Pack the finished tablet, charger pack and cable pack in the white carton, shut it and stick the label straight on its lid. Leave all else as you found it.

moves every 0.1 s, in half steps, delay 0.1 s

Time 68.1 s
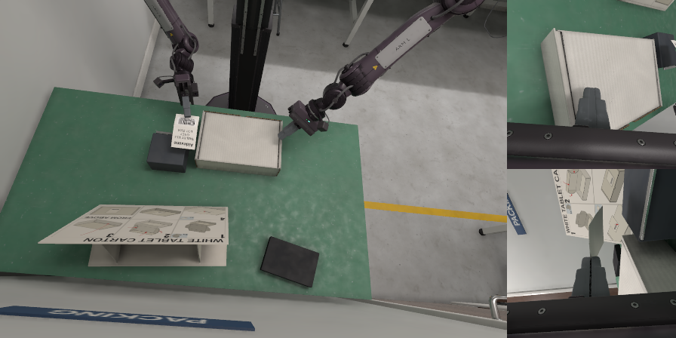C568 R471698369517503402501600503000e426634462 L541704359437572471422443526000e628597403

R596498506518500499500 L449488478512486506500e473510473
R596498506518498499500 L451490480512486506500
R592502506518498499500 L459492484510488504500
R584504507518498497500 L467492487506490504500
R566504505514498497500 L476494491504492502500
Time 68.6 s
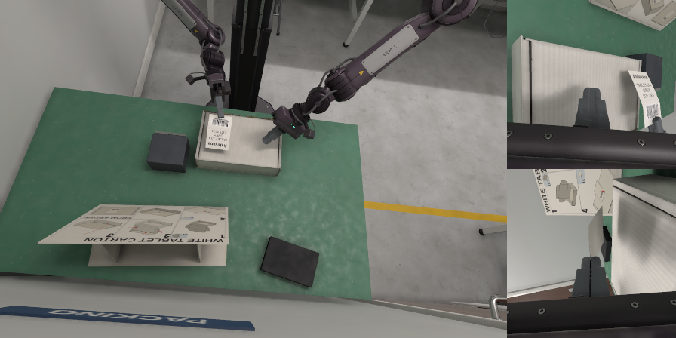C568 R498698371518519404501598520000e434638462 L528701353437572471423437510000e622600397

R546504504510498500500 L482496495504496502500
R522502503 L490496496
hold
R498500502
hold
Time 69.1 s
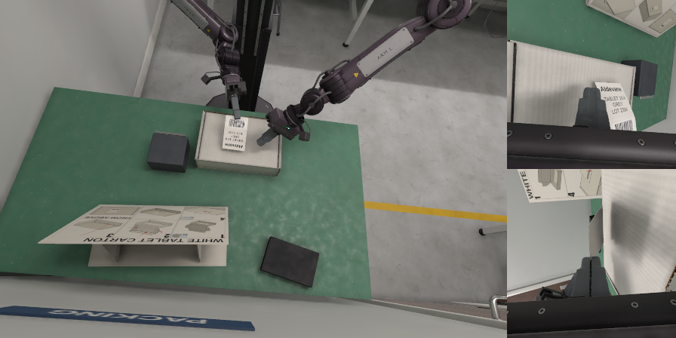C568 R507699371519525405501597526000e438639461 L525701351437572470424436506000e621601396

hold
hold
R500516504 L478506503
R500534506 L456512502
R498538508 L442518500
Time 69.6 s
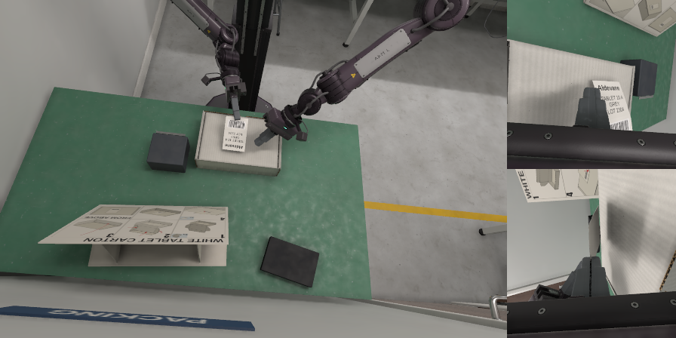C568 R507703372519525405501597526000e440639461 L520702351437572471424435506000e617603395

R498534508 L436520501
R498530506 L432520501
R500524506 L438520500
L458526502e455522488
R500502502 L480532503e468518493
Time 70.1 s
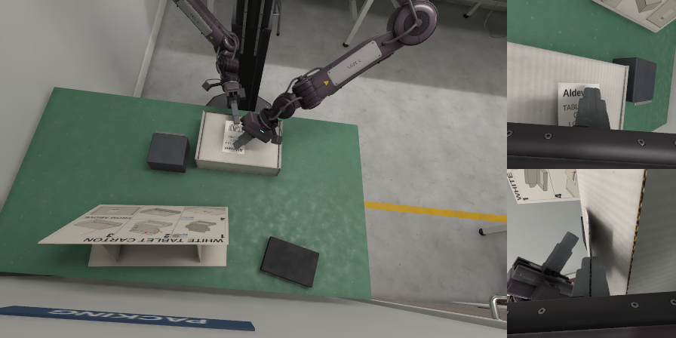C568 R507710373519525405502597526000e445641461 L504709351437572471424436506000e604611391

R498500502 L494528502e478514501
Re498500492 L498520504
hold
R500500502500500500512 L502506502
hold
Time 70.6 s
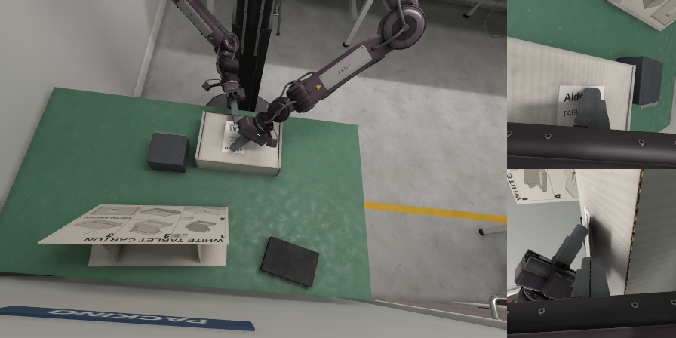C568 R506710373519525405502597526000e445641460 L503713351437571470424435506000e601613391

R500498502
hold
R500498504
R497494520
R492490538500500500540 L500504504
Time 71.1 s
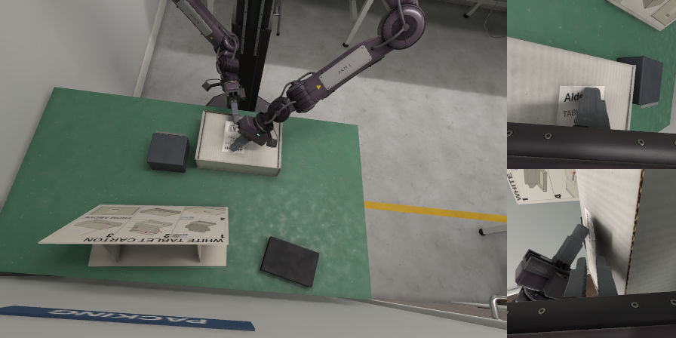C568 R506710374519525405502597526012e444641461 L503713351436571471424435506000e601613391

R484482549500500500540 L502496510
R478474549500500500534 L503490522
R470462543 L504492542
R461450536 L504498552
R455444532 L502508538
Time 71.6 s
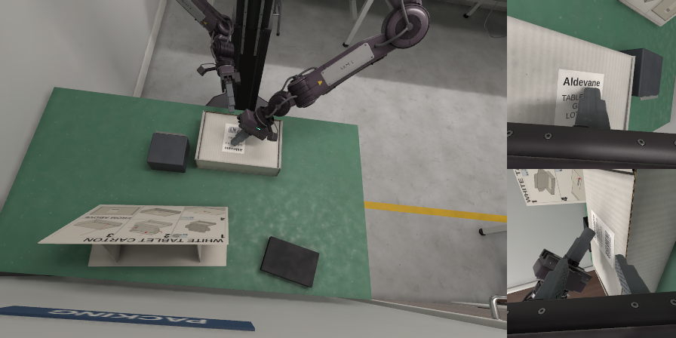C568 R499701386519526405502596526060e432636468 L504712359437572471424436506000e605613393

R453444530 L501514514
R455444528 L498510504
R457446524 L500506506
R465458521 L500498512
R475470515 L501490522
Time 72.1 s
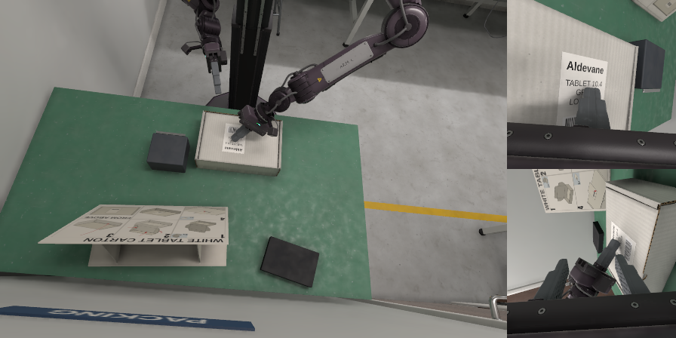C568 R488687393519526405502596527060e416625472 L504713360437572470424436506000e605614394

R486482511 L502492544
L504498554
L506508540
L503514516
L500510504
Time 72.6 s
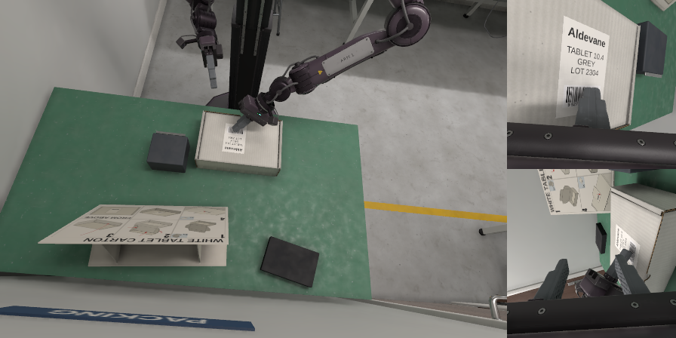C568 R486685395519525405502597526060e415624473 L505713370437572470424436506000e607615397

L500502502502500500540
L502484502502500498540
L508462504500500498540
L534446505500500500540e542462500
L562446510500500500540e560450510
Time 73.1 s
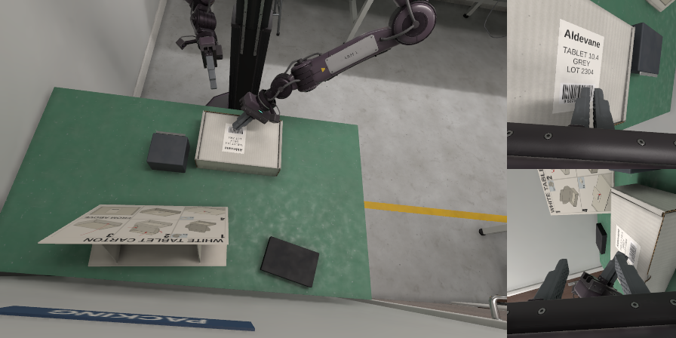C568 R486685394519525405502597526060e415624473 L508706370438572471423436506019e613610397

L576450509500500502540e567448521
L578454511500500502527e567448529
L578454509
L572456509
L558464508
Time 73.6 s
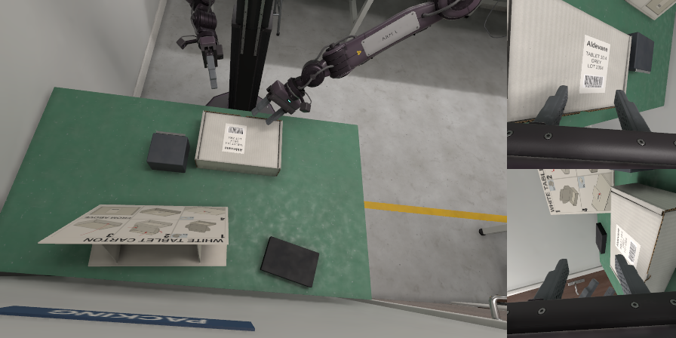C568 R486685394519525405502597526060e415624473 L530693372437572470424436505060e631596406

L540476506
L520488503
hold
hold
hold
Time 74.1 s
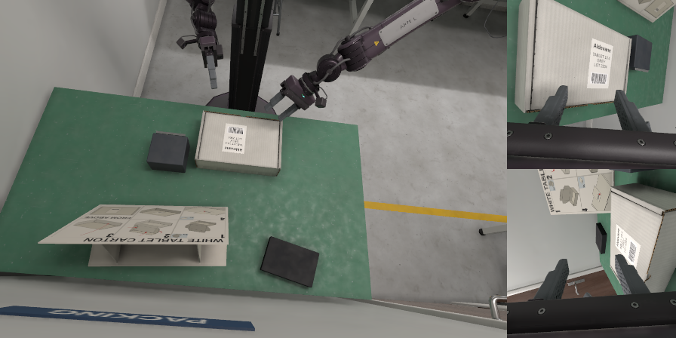C568 R486685394519525405502597526060e415624472 L535690373437572471424436505060e635591409

hold
hold
R500500504
hold
hold
hold
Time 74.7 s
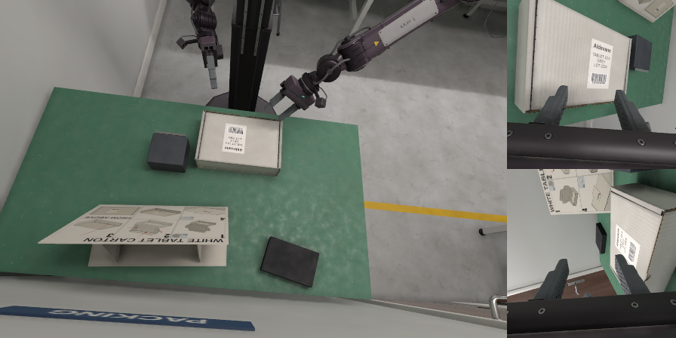C568 R486685395519525405502597526060e415624473 L535690373437572470424436505060e635592409

hold
hold
hold
hold
hold
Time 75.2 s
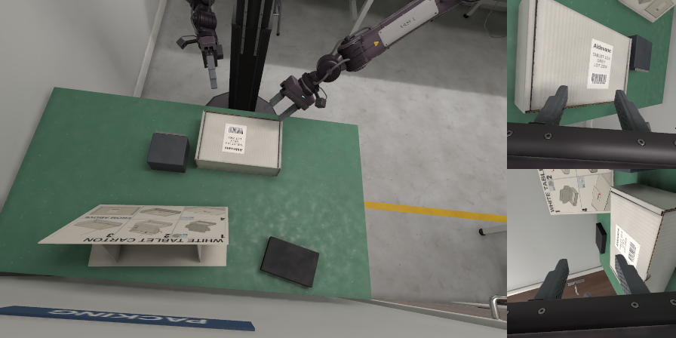C568 R486685394519525405502597526060e415624473 L535690373437572470424436505060e635592409

done
